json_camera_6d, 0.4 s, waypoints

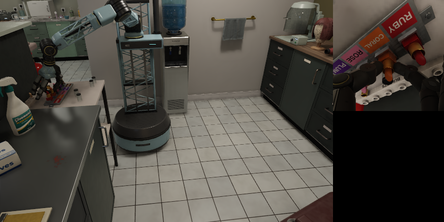R -718 -132 1388, -23 79 57, -55 37 -75, 17, tips 0 -22 175, 30 106 171, 0 18 177, -30 94 177. Base. Camera 1486, -2 -87 -50
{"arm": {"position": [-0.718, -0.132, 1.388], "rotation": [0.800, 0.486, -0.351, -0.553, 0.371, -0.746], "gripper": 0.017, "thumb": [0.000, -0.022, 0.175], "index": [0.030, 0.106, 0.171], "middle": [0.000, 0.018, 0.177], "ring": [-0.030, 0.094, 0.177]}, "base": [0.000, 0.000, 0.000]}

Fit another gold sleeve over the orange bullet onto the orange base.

{"arm": {"position": [-0.718, -0.134, 1.386], "rotation": [0.800, 0.486, -0.352, -0.554, 0.374, -0.744], "gripper": 0.029, "thumb": [0.000, -0.031, 0.175], "index": [0.030, 0.112, 0.168], "middle": [0.000, 0.028, 0.177], "ring": [-0.030, 0.104, 0.172]}, "base": [0.000, 0.000, 0.000]}
